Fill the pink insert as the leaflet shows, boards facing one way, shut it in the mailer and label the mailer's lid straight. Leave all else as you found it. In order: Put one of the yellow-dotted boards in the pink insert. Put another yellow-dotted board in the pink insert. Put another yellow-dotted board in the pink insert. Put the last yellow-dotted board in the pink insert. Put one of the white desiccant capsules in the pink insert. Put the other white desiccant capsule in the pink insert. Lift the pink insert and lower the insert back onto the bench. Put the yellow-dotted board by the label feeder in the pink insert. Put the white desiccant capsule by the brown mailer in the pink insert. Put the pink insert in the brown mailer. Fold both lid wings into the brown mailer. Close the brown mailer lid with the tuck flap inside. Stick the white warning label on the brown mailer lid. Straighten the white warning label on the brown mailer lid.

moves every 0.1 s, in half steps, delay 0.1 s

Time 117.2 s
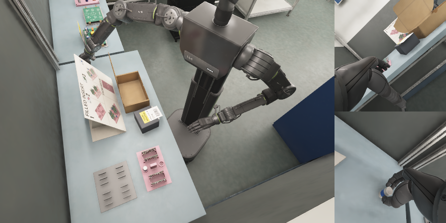C559 R374733476500600500401500489022t513521604i520556605m505555605r492534555l482533550e452639489 L557731365455588488584547529080t513510603i518411604m503410605r489410602l476412586e659669396

Rt499503500i500496500m500495500
Rt499503500i500496500m500495500
Rt500503500i500495500m500495500
Rt500499500i500495500m500497500
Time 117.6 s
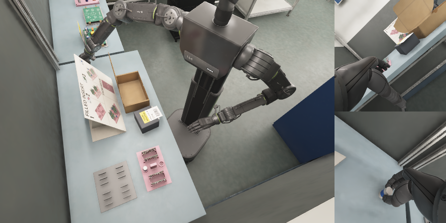C559 R374733476500600500401500489015t512524604i520552605m505550605r492534555l482533550e452639489 L556731365455588488584547529080t513510603i518411604m503410605r489410602l476412586e659669396

Ri500495500m500501500
Rt500505499i499499499m500498499l500500499
Rt501511498i499499499m500496498r500500498l500500498
hold
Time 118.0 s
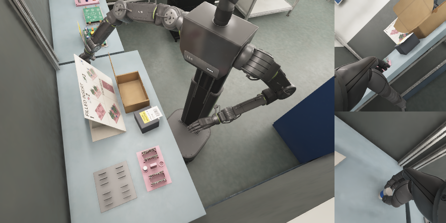C559 R374733476500600500401500489014t512523604i520549605m505549605r492534555l482533550e452639489 L557731365455588488584547529080t513510603i518411604m503410605r489410602l476412586e659669396

Rt501508498r500500497l501500498
R502486500i499496499l501500498
R502470500r500500498
R502450500t500508498r500500498l500500498
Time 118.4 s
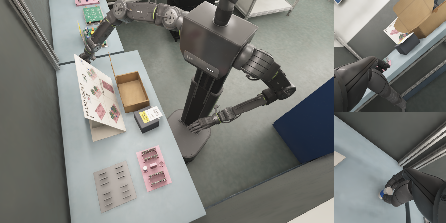C559 R374732476500600500401500489012t513525604i520550605m505549605r492534553l483533547e452639489 L556731365455588488584547529080t513510603i518411604m503410605r489410602l476412586e659669396

R504438499r500500498l500500498
R504446499r500500498
Rt500509498i500495498m500495498r500500498l500501498
Rt500510497r500500498
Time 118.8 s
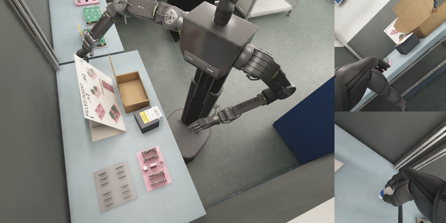C559 R374724476499600500401500489012t513525604i520550606m505549605r492533550l482533545e453632493 L557731365455588488584547529080t513510603i518411604m503410605r489410602l476412586e659669396

Rr500501498l500501498
hold
Rm499494497l500501499
Rt500511497r500501499 B499501500
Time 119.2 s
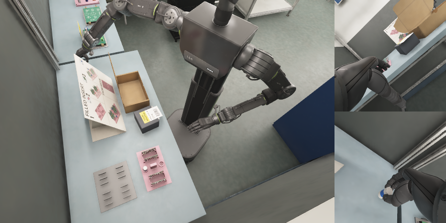C559 R374723476500600500401500489012t513525604i521550605m505549605r492534548l482534543e453631493 L556731365455588488584547529080t513510603i518411604m503410605r489410602l476412586e659669396

B497504499
B495507498
B496506499
hold
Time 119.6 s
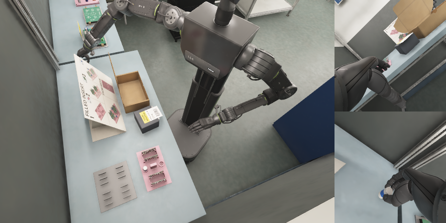C559 R376723477500600500401500490011t512525604i521550605m505548605r492535547l482535543e455631493 L558731365455588488584547529080t513510603i518411604m503410605r489410602l476412586e661669395

Rt501511497r499501499
hold
hold
hold
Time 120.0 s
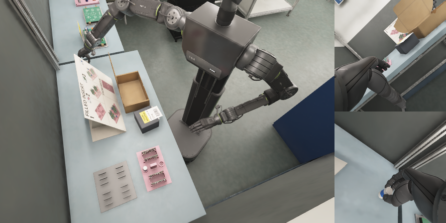C559 R377723477500600500401500489011t512525604i521550605m505548605r491536547l482535543e456631493 L559731365455588488584547529080t513510603i518411604m503410605r489410602l476412586e661669396

hold
R526456486494486503500
R546420473488470504500 L502500500
R563388462484458504500
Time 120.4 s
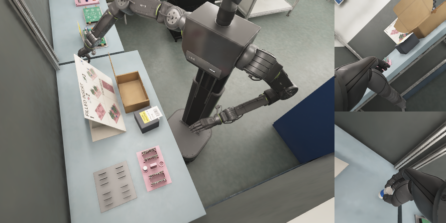C559 R378721475499600499401499486011t512525604i521550605m504548605r491536547l482535543e456630494 L559731365455588488584547529080t513510603i518411604m503410605r489410602l476412586e661669395

R570376459483454505500
R574374456483452505500
R576376454480450503500
R576380454480450503500t501510497i498494498
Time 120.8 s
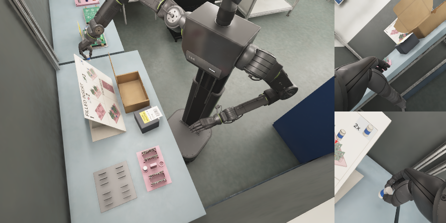C559 R390699468497599489409493459011t512525604i521550605m504548605r491536547l482535543e466613507 L559731365455588488584547529080t513510603i518411604m503410605r489410602l476412586e661669396

R574380452478450503500
R572380454478450503500
R570380455478450503500
R570380453480448503500
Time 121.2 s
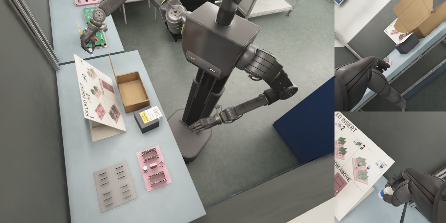C559 R400682462499598479421487440011t513525604i520550605m504548605r491536547l482535543e476612515 L559731365455588488584547529080t513510603i518411604m503410605r489410602l476412586e661669396

R571382450480448503500
R576386442484448504500
R579392433486450504500
R585406420490450504500
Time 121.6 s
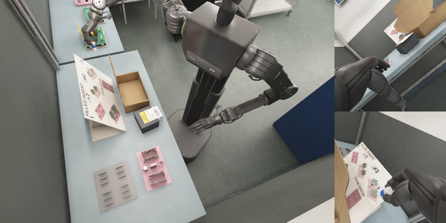C559 R411663453503596471441478422011t513525604i520550605m504548605r491536547l482535543e485615520 L559731365455588488584547529080t513510603i518411604m503410605r489410602l476412586e661669396

R587418408494452503500m501496498
R589438397498454502500
R590454389503458504500
R591472381507460505500
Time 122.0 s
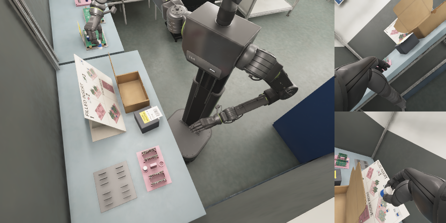C559 R427650437510595471466475409011t513525604i520550605m506548605r491536547l482535543e484614519 L559731365455588488584547529080t513510603i518411604m503410605r489410602l476412586e661669396

R590486377509462505500
R589496373511464504500
R587502371513466506500
R587504371513468506500
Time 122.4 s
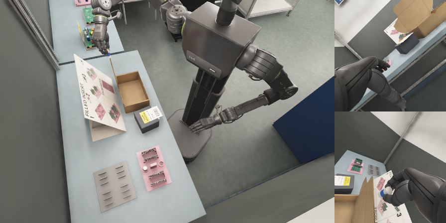C559 R439648420512597478484480403011t513525604i520550605m506548605r491536547l482535543e477614515 L559731365455588488584547529080t513510603i518411604m503410605r489410602l476412586e661669396

R587506371513468506500
R587506373513468506500
R587506373513468508500
R587506373513468508500
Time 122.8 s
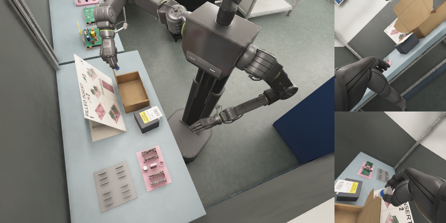C559 R453650399512599488503488401011t513525604i520550605m506549605r491536547l482535543e461617502 L559731365455588488584547529080t513510603i518411604m503410605r489410602l476412586e661669396

R587506373513468508500
R587506373513468506500
R590504375513468506500e451532317
R590504375513468508500e469520315
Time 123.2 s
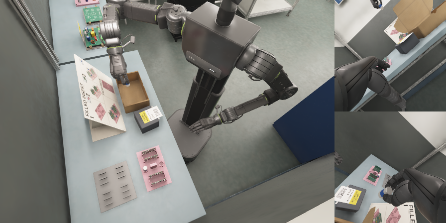C559 R468651376509600500523498403011t513525604i520550605m506549605r491536547l482535543e445628469 L559731365455588488584547529080t513510603i518411604m503410605r489410602l476412586e661669396

R590506375513468508500e486490318
R590508377513468508500e500468330
R588514377511470506500e515452338
R585524382509470507500e529460346
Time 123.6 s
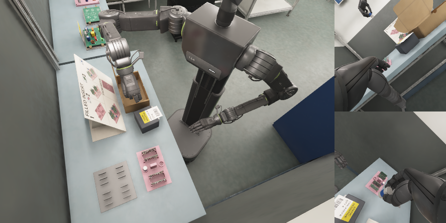C559 R480652358505600508539506408011t513525604i520550605m506549605r491536547l482535543e443627446 L559731365455588488584547529080t513510603i518411604m503410605r489410602l476412586e661669396

R581538384507472507500e542480354
R576558391505472505500e550506367
R569576398501476504500
R561596410496478503500
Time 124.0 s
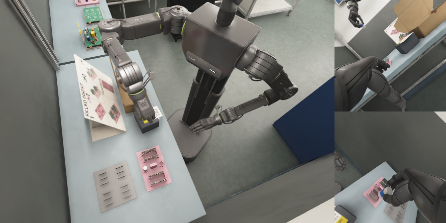C559 R493659339500599514553512416011t513525604i520550605m506549605r491536547l482535543e449622422 L559731365455588488584547529080t513510603i518411604m503410605r489410602l476412586e661669396

R552610421494482501500
R542624435490484500500
R534632446488486498500
R527638453488488498500
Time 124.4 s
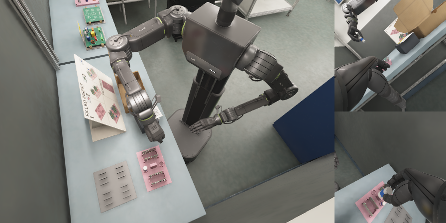C559 R503679325498599511562510422011t513525604i520550605m506548605r491536547l482535543e459634405 L559731365455588488584547529080t513510603i518411604m503410605r489410602l476412586e661669396

R524640458486490498500
R522642460486490498500
R522642462485490496500
R519636467488492498500
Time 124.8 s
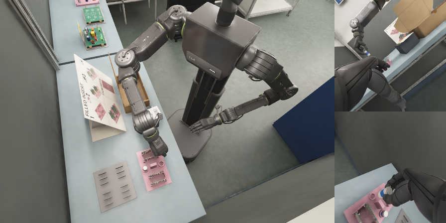C559 R507699318499600506567505426011t513525604i520550605m506548605r491536547l482535543e466644402 L559731365455588488584547529080t513510603i518411604m503410605r489410602l476412586e661669396

R514628474490494498500
R507616483
R501598494
R498566500
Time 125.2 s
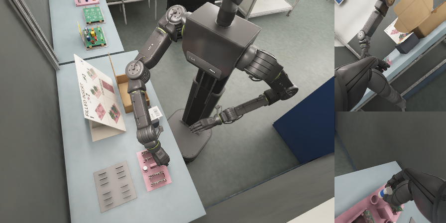C559 R510719313501600501570501428011t513525604i520550605m506548605r491536547l482535543e476656398 L559731365455588488584547529080t513510603i518411604m503410605r489410602l476412586e661669396

R494536503
hold
hold
R499500504498500500500
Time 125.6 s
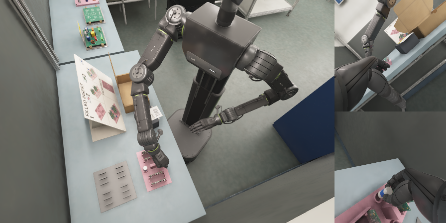C559 R509726313500600500569500428011t513525604i520550605m506548605r491536547l482535543e481660398 L559731365455588488584547529080t513510603i518411604m503410605r489410602l476412586e661669396

hold
hold
hold
R495504505
R493506505498500500500
